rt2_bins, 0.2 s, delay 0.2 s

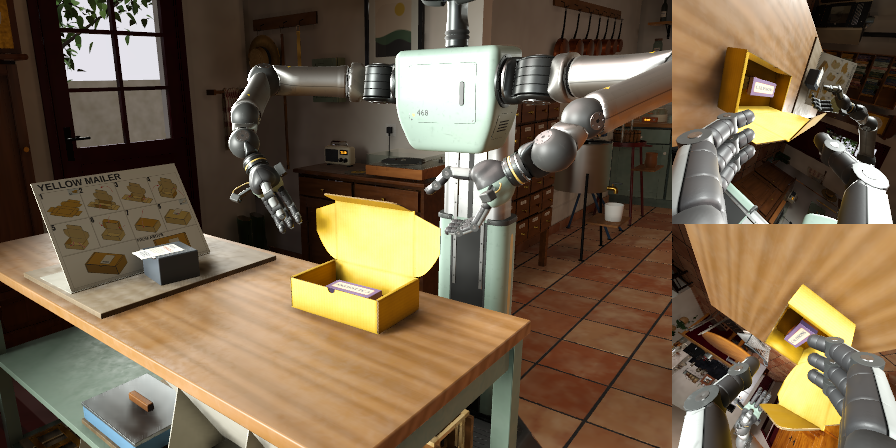R 572 -171 200, 13 69 -71, -76 -39 -51, 55, tips 0 -38 145, 23 35 147, 0 35 147, -23 35 147. L 500 210 259, 14 -84 -52, 20 -49 85, 68, tips 0 45 145, 23 -41 147, 0 -42 147, -23 -42 146. Base. Camera 1476 726 510, -75 -61 -25, -63 78 -3

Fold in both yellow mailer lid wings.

0 96 122 151 128 109 139 118 128 128 128 128 128 128 128 128 128 128 128 128 118 120 135 137 145 149 116 128 128 128 128 128 128 128 128 128 128 128 128 128 128 128
